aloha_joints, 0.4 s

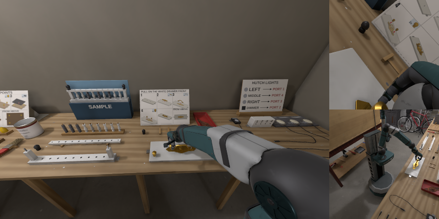R joints -28 7 120 16 0, 496 244 904, 0 0 -100, 89 46 0, 12, tips 13 27 125, 16 65 125, 7 45 69. Torso joints 476. Base. Head 12 31. Camera 28 191 1451, 84 17 -52, 20 -98 0
[-0.481, 0.120, 2.086, 0.285, 0.001, 0.13, 0.013, 0.027, 0.125, 0.016, 0.065, 0.125, 0.007, 0.045, 0.069, 0.476, 0.000, 0.000, 0.000, 0.201, 0.543]

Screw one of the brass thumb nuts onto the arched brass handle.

[-0.481, 0.120, 2.085, 0.287, 0.001, 0.15, 0.003, 0.028, 0.124, 0.027, 0.066, 0.125, 0.007, 0.045, 0.068, 0.476, 0.000, 0.000, 0.000, 0.201, 0.545]
